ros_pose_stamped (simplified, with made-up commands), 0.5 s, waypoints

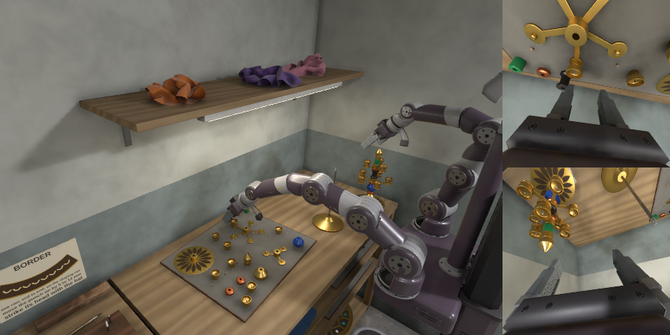R 372 -271 378, 59 -15 -79, 25 97 0, 94. L 742 245 78, 61 5 -79, -8 100 0, 45. Base. Camera -61 1011 843, 60 -67 -43, -74 -67 2
right_pose: {position: {x: 0.3720, y: -0.2709, z: 0.3785}, orientation: {x: 0.119, y: 0.939, z: -0.039, w: 0.322}}
right_gripper: {position: 0.0940}
left_pose: {position: {x: 0.7422, y: 0.2449, z: 0.0778}, orientation: {x: -0.037, y: 0.946, z: 0.012, w: 0.321}}
left_gripper: {position: 0.0452}
base: {forward: 0.0000, left: 0.0000, turn_left: 0.000}

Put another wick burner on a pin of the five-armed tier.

right_pose: {position: {x: 0.3725, y: -0.2700, z: 0.3785}, orientation: {x: 0.119, y: 0.939, z: -0.039, w: 0.322}}
left_pose: {position: {x: 0.7340, y: 0.3360, z: 0.0648}, orientation: {x: -0.097, y: 0.942, z: 0.035, w: 0.320}}
